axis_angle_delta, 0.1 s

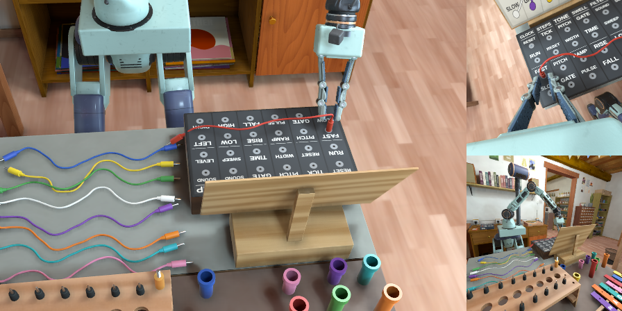R 377 456 103, 52 -8 -85, -15 -99 0, 20. Base. Camera 1192 105 933, -64 11 -76, 11 99 5

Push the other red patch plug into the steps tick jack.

position: -1.4 -1.1 2.6; rotation: -0.30 0.54 0.78 5.1
base: 0.0 0.0 0.0
